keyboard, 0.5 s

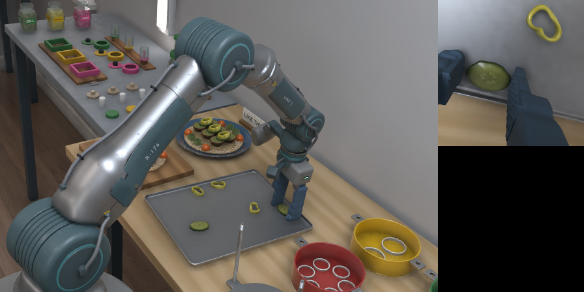R 226 850 1159, -6 99 9, -53 -11 84, 49. Base. Camera 868, 5 52 85, 100 -9 0

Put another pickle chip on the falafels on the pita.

> x7
